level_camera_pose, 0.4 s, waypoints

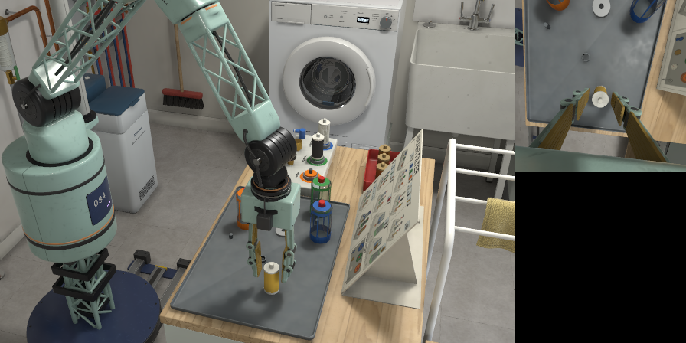R 20 960 1011, 0 100 0, 96 0 -30, 58. Base. Camera 1035, -1 55 83, 100 2 0
R505740503500600500596500470058 B500500500

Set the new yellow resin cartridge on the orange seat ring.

R505740503500600499596500470028
